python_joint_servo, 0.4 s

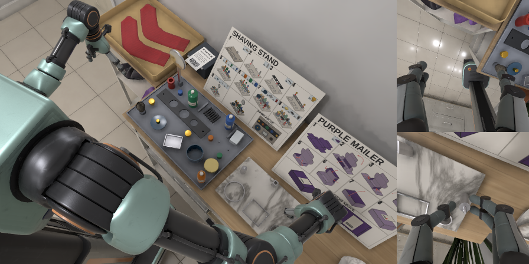R joints -2 49 52 56 -64 53, 319 -642 67, 0 0 -100, 11 -99 0, 25, tips 0 -21 145, 12 20 147, -12 20 146. L joints 14 -1 92 -1 -106 90, 491 230 189, 0 0 -100, 0 -100 0, 126, tips 0 75 145, 12 -74 147, -12 -74 147. Torso joints 918. Base. Camera 62 -400 1032, 36 20 -91, 47 -88 0
right.servo_j([-0.039, 0.849, 0.914, 0.984, -1.121, 0.924])
right.gripper.move(0.025)
right.move_thumb(0.000, -0.021, 0.145)
right.move_index(0.012, 0.020, 0.147)
right.move_middle(-0.012, 0.020, 0.146)
left.servo_j([0.249, -0.018, 1.605, -0.018, -1.855, 1.570])
left.gripper.move(0.126)
left.move_thumb(0.000, 0.075, 0.145)
left.move_index(0.012, -0.074, 0.147)
left.move_middle(-0.012, -0.074, 0.147)
torso.move(0.918)
base.move(0.000, 0.000, 0.000)

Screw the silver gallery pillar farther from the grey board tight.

right.servo_j([-0.042, 0.854, 0.908, 1.000, -1.118, -0.022])
right.move_thumb(0.000, -0.022, 0.145)
